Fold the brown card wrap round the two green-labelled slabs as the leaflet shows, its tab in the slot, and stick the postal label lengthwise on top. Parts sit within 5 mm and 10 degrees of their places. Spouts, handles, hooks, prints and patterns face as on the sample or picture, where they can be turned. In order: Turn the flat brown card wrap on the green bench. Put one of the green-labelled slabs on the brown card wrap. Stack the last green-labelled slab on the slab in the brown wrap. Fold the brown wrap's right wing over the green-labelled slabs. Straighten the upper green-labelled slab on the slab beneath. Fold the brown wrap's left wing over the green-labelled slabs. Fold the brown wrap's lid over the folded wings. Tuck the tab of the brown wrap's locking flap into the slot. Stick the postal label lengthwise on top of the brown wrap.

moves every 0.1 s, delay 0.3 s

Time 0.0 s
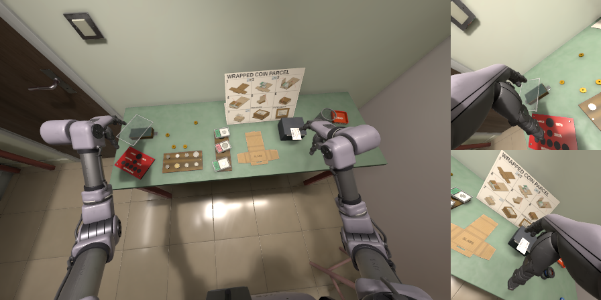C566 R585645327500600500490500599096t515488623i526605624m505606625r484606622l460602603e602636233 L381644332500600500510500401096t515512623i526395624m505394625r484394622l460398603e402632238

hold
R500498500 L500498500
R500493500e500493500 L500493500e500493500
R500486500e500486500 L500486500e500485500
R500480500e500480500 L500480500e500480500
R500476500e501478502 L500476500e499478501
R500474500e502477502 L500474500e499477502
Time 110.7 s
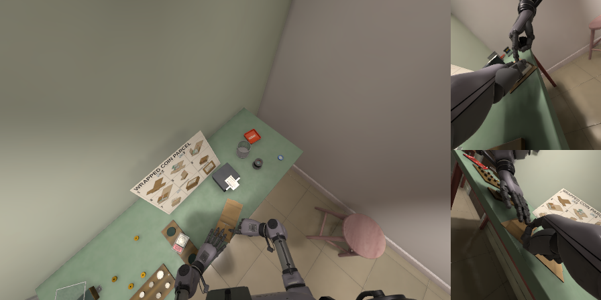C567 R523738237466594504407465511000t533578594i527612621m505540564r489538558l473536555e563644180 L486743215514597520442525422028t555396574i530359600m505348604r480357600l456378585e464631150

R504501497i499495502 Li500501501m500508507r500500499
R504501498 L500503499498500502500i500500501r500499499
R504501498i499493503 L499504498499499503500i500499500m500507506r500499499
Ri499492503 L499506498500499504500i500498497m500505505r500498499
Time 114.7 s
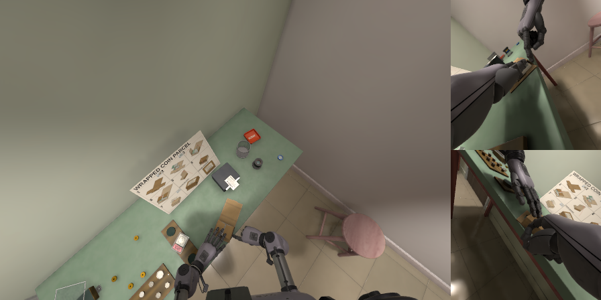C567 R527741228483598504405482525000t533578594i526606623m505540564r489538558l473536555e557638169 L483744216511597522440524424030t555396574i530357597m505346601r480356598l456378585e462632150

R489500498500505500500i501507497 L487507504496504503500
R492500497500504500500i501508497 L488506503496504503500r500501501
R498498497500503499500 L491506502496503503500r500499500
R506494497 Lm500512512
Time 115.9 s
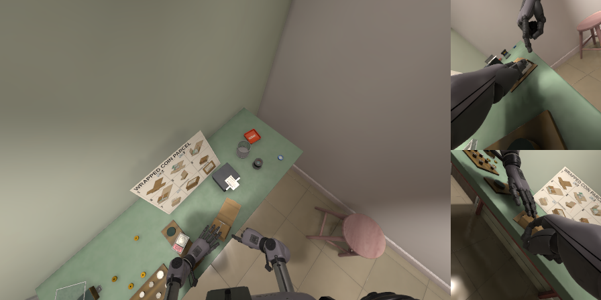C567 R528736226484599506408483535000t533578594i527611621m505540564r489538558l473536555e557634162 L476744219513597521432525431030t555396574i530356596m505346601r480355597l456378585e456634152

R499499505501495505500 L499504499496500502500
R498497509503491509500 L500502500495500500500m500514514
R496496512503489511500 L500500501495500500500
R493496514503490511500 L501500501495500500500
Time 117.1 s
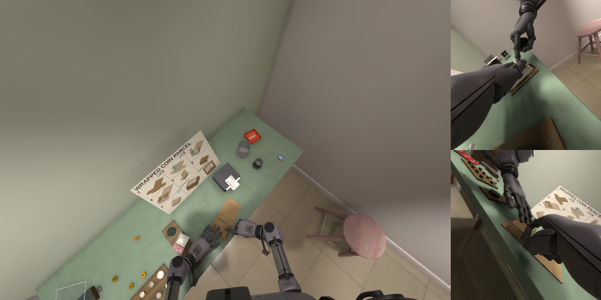C567 R517738237466594507408466518000t533578594i527611621m505540564r489538558l473536555e559643177 L478743219518597517433525430026t555396574i530359600m505351607r480356597l456378585e457634152

R504502497 Lm500505505
L499504499498500502500i500499499m500505505
R503501498 L499506499500500505500m500504504
R502500498 L499508498502499507500m500504504
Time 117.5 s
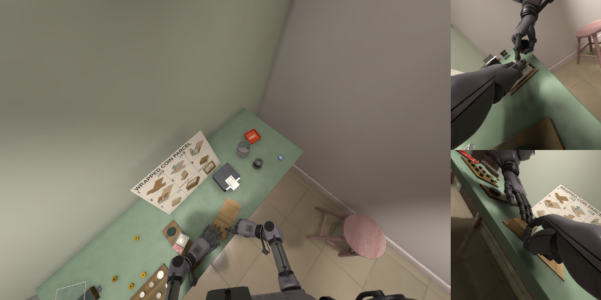C567 R518739237466594507408465518000t533578594i527615619m505540564r489538558l473536555e560643178 L478743219519597516433525430028t555396574i530358598m505350605r480356597l456378585e457635153

R501499498i499495502 L499508498502499507500m500505505
R501496499 L499507498501499506500
R504490501i499494503 Lr500501502
R508485503i499495503
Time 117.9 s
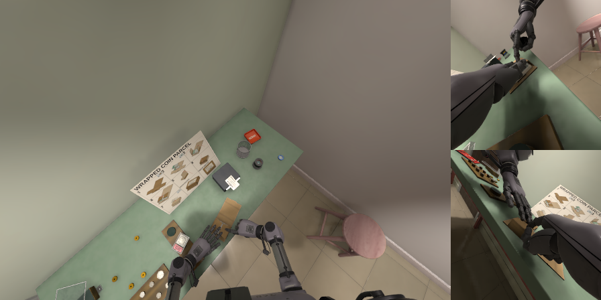C567 R519738236466594507408465518000t533578594i527614619m505540564r489538558l473536555e560643177 L477744219513597521433524430031t555396574i530356596m505346601r480355597l456378585e457634152

R511485505i500499501 Li500503503
R511488503i500501499 Lm500508509r500500501
Li500503504
hold
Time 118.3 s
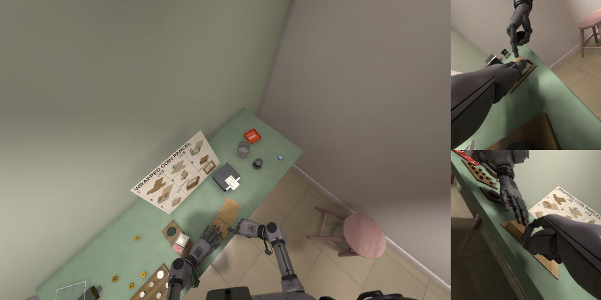C567 R522733237466594507408466518000t533578594i526608622m505540564r489538558l473536555e562642174 L477745219512597522433524430031t555396574i530355595m505346600r480355597l456378585e457634152

R500500501i500501500 Li500503504r500503503
Lm500509509r500504504
Lr500502502
Lm500509509r500499499
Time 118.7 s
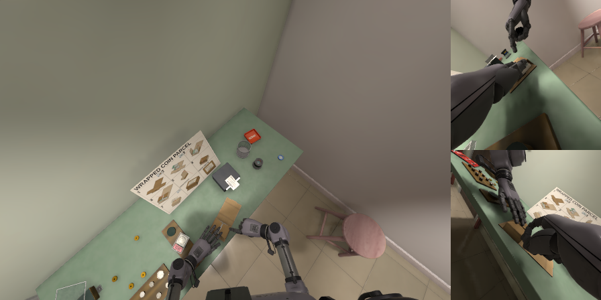C567 R523732238466594507408466518000t533578594i526610621m505540564r489538558l473536555e563641174 L477744219512597522433524430031t555396574i530355595m505346601r480355598l456378585e457634152

R502500505500497499500 Lr500499499
R504499514501493498500 Li500503503r500499498
R506499525502488498500 Lr500501500
R508499533502484497500 Li500504504m500509510
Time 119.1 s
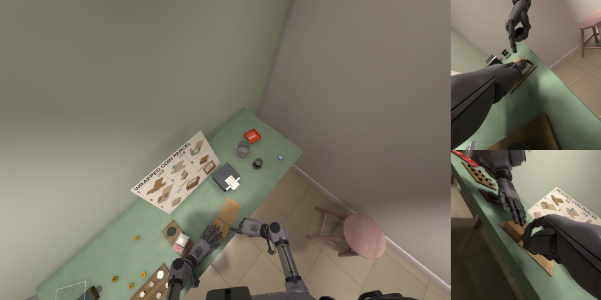C567 R524732238467594506407466517000t533578594i526610621m505540564r489538558l473536555e564642174 L477744219512597522433524430030t555396574i530356596m505346601r480355597l456378585e457634152

R509499538503482496500 Li499504505
R509499538503482495500 Li499505505
R509499538503482495500
R509499539503482496500
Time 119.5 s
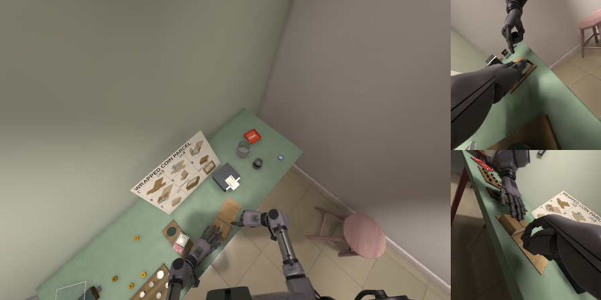C567 R527731251470595503405470495000t533578594i526610621m505540564r489538558l473536555e564647189 L477744219512597523433525430030t555396574i530356596m505346601r480356597l456378585e457634152

R509499538503481496500 Li499505505
R509499538503481495500 L499506498i499504505
R509501537502484495500
R510504534501487496500 Li499505506
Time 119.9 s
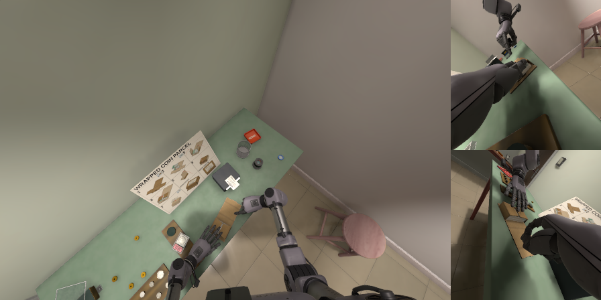C567 R531731268475597500408477468000t533578594i526610621m505540564r489538558l473536555e562650210 L477744219512597523433525430030t555396574i530357596m505346602r480356597l456378585e457634152

R511507528501491498500 Lm500508509
R510508522
R507507511 Lm500507508
R503503505 Lm500509509
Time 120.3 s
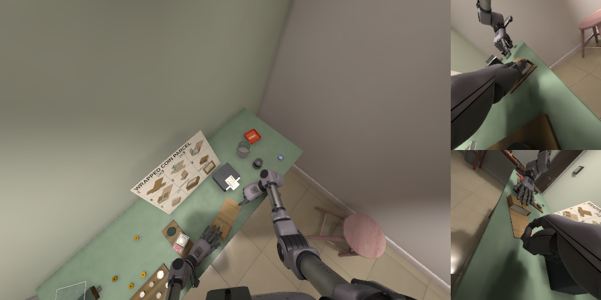C567 R535733282480598498416482450000t533578594i526610621m505540564r489538558l473536555e560648231 L477744219512597523433525430030t555396574i530357597m505346602r480356597l456378585e457634152

Lm500508508
hold
hold
R499510499 Lm500509508
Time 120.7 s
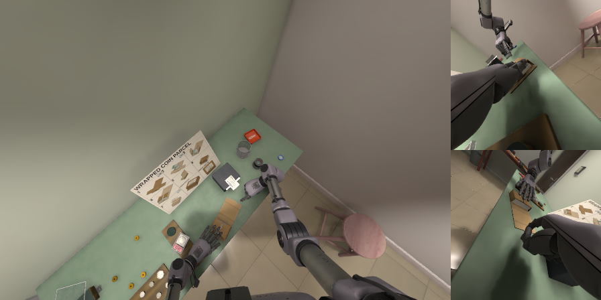C567 R537734285480598498416482449000t533578594i526610621m505540564r489538558l473536555e560647236 L477744219512597523433525430030t555396574i530356597m505346602r480356597l456378585e457634152

R498519498
R498520499
R499515498 Li499506506m500510510
R499508497
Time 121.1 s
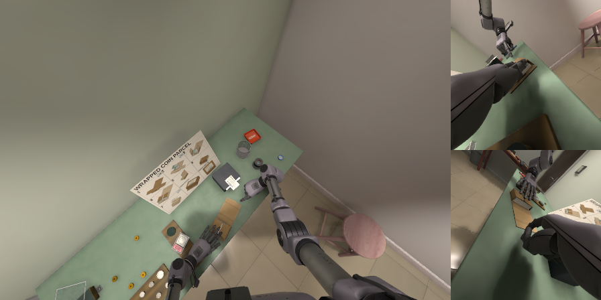C567 R536739285480598498416482449000t533578594i526610621m505540564r489538558l473536555e559646239 L477744219512597523433525430030t555396574i530356597m505347601r480356597l456378585e457634152

R498502496 Lm500510510
R497502494 Lm500510510
R497502492
hold
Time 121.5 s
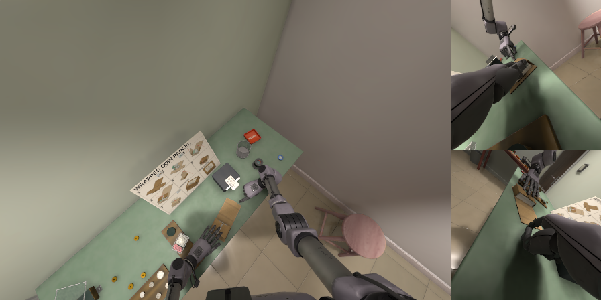C567 R536742284480598498416482449000t533578594i526610621m505540564r489538558l473536555e559645243 L478744219512597523433525430029t555396574i530357597m505347602r480356597l456378585e457634152

R499501495 Li499505506
R500497498
R500495498
R501495501
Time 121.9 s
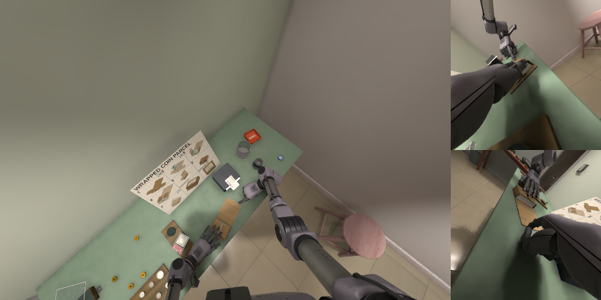C567 R535742283480598498416482450000t533578594i526610621m505540564r489538558l473536555e559646240 L478744219512597523433525430029t555396574i530357597m505347602r480356597l456378585e457634152

R502498503 Lm500510511
R503500505
R503502505 Lm500509510
R502505503 Li499505505
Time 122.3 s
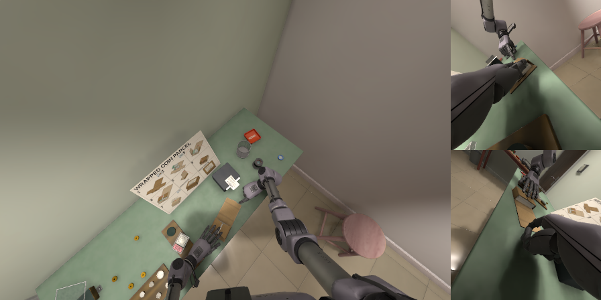C567 R535740283480598498416482449000t533578594i526610621m505540564r489538558l473536555e559646239 L477744219512597523433525430030t555396574i530357597m505347602r480356597l456378585e457634152

R501506501 Lm500508509
R499504498
R498502497 Lm500509509
R497502494 Lm500510510
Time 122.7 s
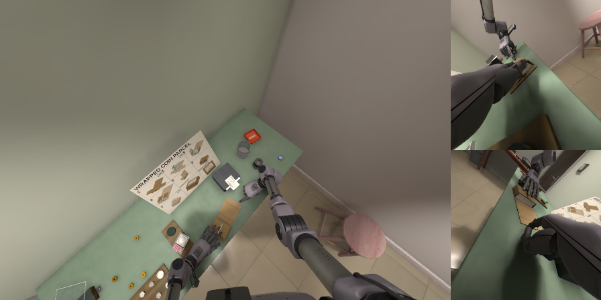C567 R536742284480598498416482449000t533578594i527611621m505540564r489538558l473536555e559645243 L477744219512597523433525430030t555396574i530357597m505346602r480356597l456378585e457634152

R497502493i500499500 Lm500509508
R497502494 Lm500508508
R499501496
R499498497 Lm500509508
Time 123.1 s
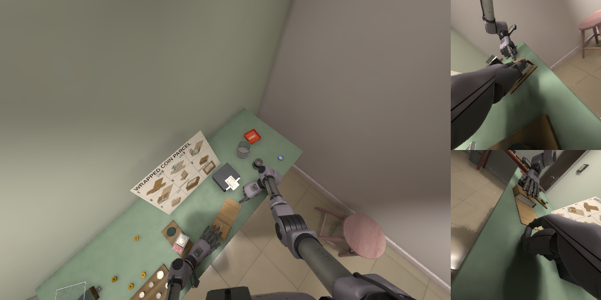C567 R535742283480598498416482449000t533578594i526610621m505540564r489538558l473536555e559645241 L477744219512597523433525430029t555396574i530357597m505347602r480356597l456378585e457634152

R499494497500499500500
R499489498499499502500
R499485497498500503500 Lm500510510
R499483496498500503500
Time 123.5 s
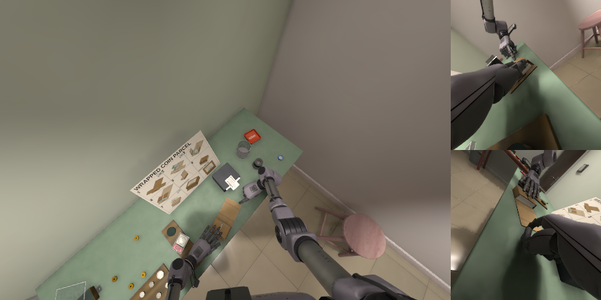C567 R535741282480598498416482449000t533578594i526610621m505540564r489538558l473536555e559646239 L477744219512597523433525430030t555396574i530357597m505347601r480356597l456378585e457634152

R497482494498500503500 Lm500511510
R496481493
R496483492 Lm500511511
R497490494 Lm500510510
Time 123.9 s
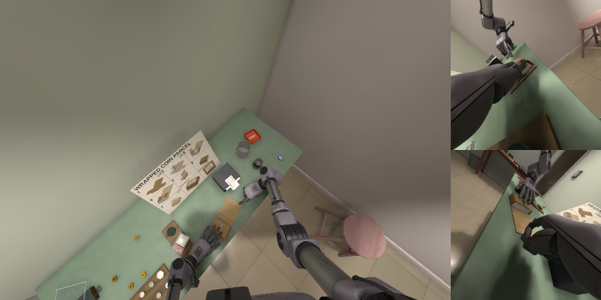C567 R534734281476597495417477450000t533578594i526610621m505540564r489538558l473536555e560648233 L477744219512597523433525430030t555396574i530357597m505347602r480356597l456378585e457634152

Lm500510511
hold
hold
Lm500509510
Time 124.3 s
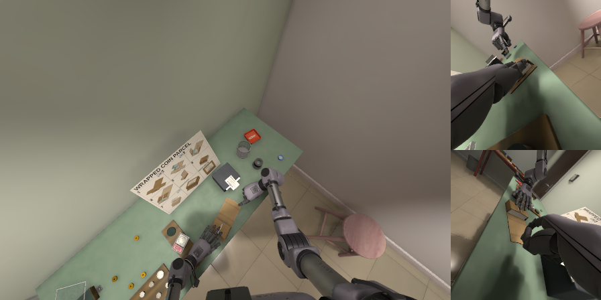C567 R533729278475597495417476450000t533578594i526610621m505540564r489538558l473536555e560649227 L478744219512597523433525430030t555396574i530357597m505347602r480356597l456378585e457634152

Li499505506
hold
R501500501 Lm500511510
Li499505505m500511511
Lm500510510
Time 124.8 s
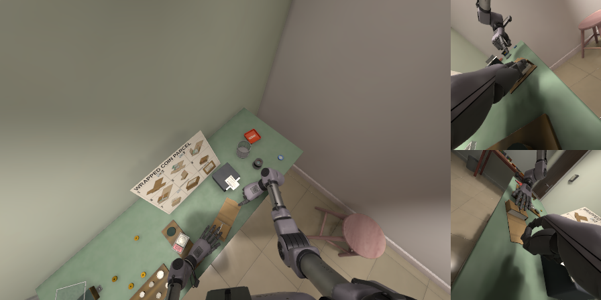C567 R533729278475597495417476450000t533578594i526610621m505540564r489538558l473536555e560649227 L477744219512597523433525430030t555396574i530357597m505346602r480356597l456378585e457634152

Lm500509509
R501502501
R506508511502500497500 Lm500509509
R511515521504500495500
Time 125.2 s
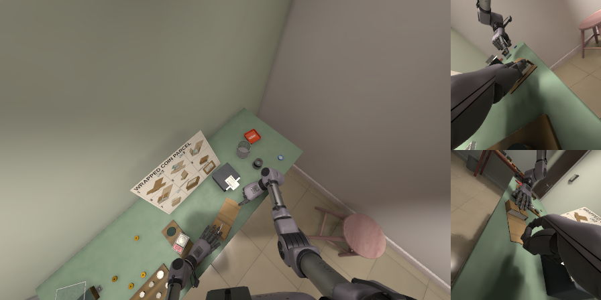C567 R533729279475597495417476450000t533578594i526610621m505540564r489538558l473536555e560649228 L477744219512597523433525430030t555396574i530357597m505347602r480356597l456378585e457634152

R509522517503500496500
R504526506
R500523499500500499500
R499516499
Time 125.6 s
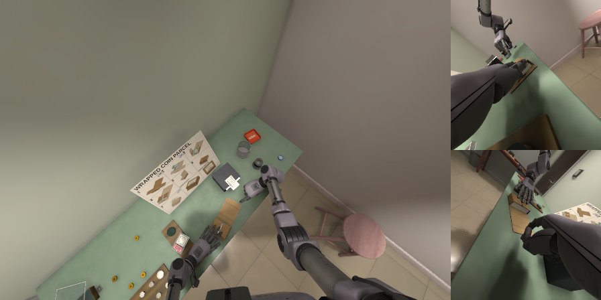C567 R536735285480598498416482449000t533578594i526610621m505540564r489538558l473536555e560647236 L477744219512597523433525430030t555396574i530357597m505347602r480356597l456378585e457634152

R499508498
R498503496
R497502493 Li499505506
R496502492
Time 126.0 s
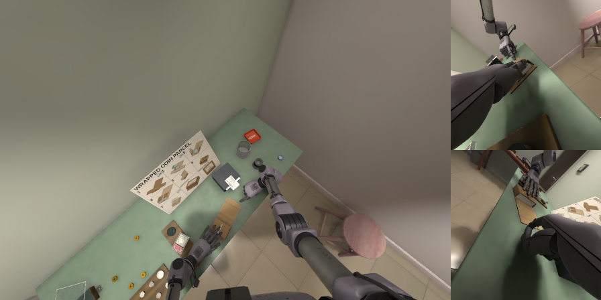C567 R536742285480598498416482449000t533578594i526610621m505540564r489538558l473536555e559645244 L477744219512597523433525430030t555396574i530357597m505347602r480356597l456378585e457634152

R497502493
R499501496 Li499505505m500510509
R500498497 Li499504504
R500494498 Li499504505
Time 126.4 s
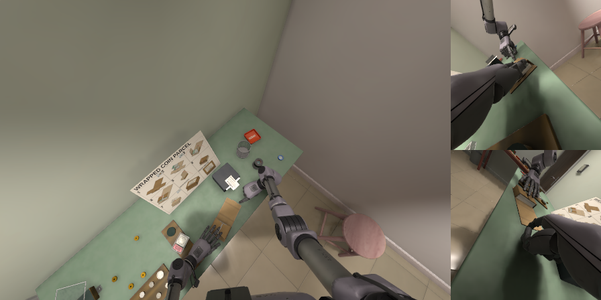C567 R535742283480598498416482449000t533578594i526610621m505540564r489538558l473536555e559646241 L477744219512597523433525430030t555396574i530357597m505347602r480356597l456378585e457634152

R501495501
R502497504 Lm500511510
R504500506 Li499505505
R504503505 Li499508508
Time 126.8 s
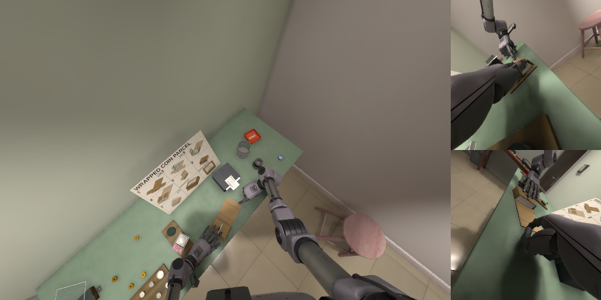C567 R535740282480598498416482449000t533578594i526610621m505540564r489538558l473536555e559646238 L477744219512597523433525430030t555396574i530356597m505347601r480356597l456378585e457634152

R502505503 Li499507507m500511510
R500506500 Li499504504
R498504497 Lm500510510
R498502497
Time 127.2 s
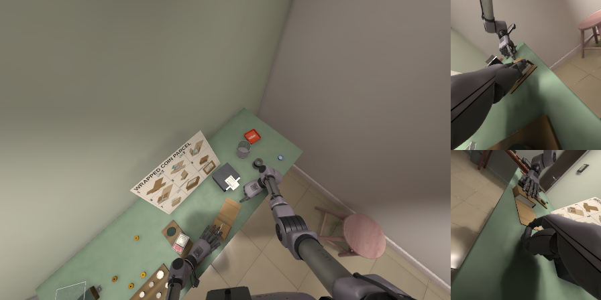C567 R536741285481598498416482449000t533578594i526610621m505540564r489538558l473536555e559645242 L478744219512597523433525430029t555396574i530357598m505348602r480356597l456378585e457634152

R496502493
R496502492 Lm500511511
R497502493
R499501496 Lm500511511
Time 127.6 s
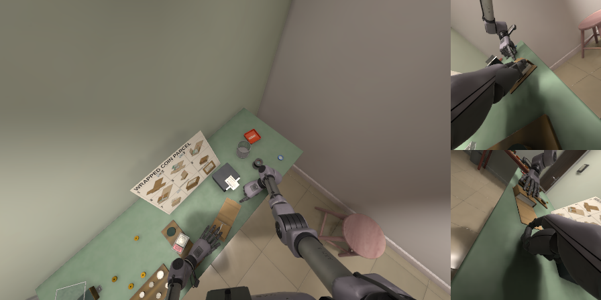C567 R536742284480598498416482449000t533578594i526610621m505540564r489538558l473536555e559645242 L478744219512597523433525430029t555396574i530357597m505347602r480356597l456378585e457634152

R499498497 Lm500510511
R499493497500500501500
R499489498499500502500i500501500 Lm500509510
R500486497498500502500i500501500
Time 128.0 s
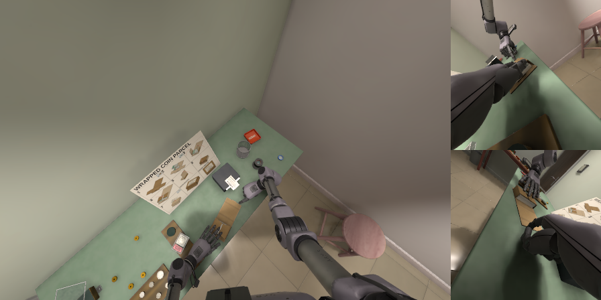C567 R535742282480598498416482449000t533578594i526610621m505540564r489538558l473536555e559646239 L477744219512597523433525430030t555396574i530357597m505347602r480356597l456378585e457634152

R498483496498500503500i500502500 Lm500509509
R497481494498500503500 Lm500508509
R496481493
R496483492i500499500
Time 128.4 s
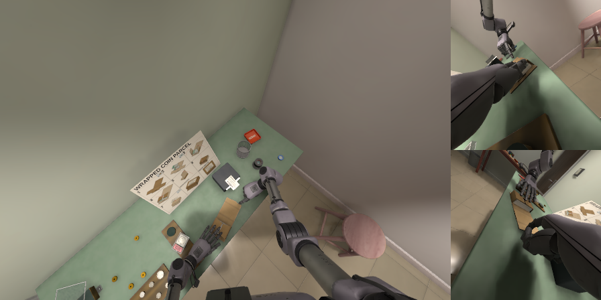C567 R534736281477597496416478450000t533578594i526610621m505540564r489538558l473536555e560648234 L477744219512597523433525430030t555396574i530357597m505346602r480356597l456378585e457634152

R498490495 Li499505505m500510510
Lm500509509
R500500500
Li499505506m500508508
